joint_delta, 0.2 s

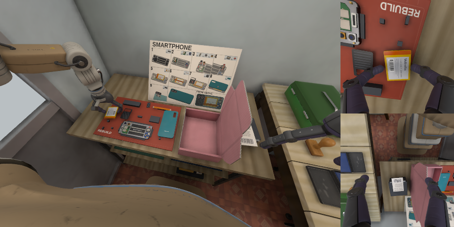R joints 148 39 -107 137 -70 44 100, 254 -239 277, 0 0 -100, 0 100 0, 126, tips 0 -74 146, 0 74 147. L joints 95 53 -112 89 -70 2 50, 397 418 22, 0 0 -100, -25 97 0, 58, tips 0 37 137, 0 -37 137. Torso joints 482. Base. Camera 94 19 542, 57 15 -80, 25 -97 0

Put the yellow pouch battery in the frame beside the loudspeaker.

L494498499496506498498490t500495494i500505494 B500500500
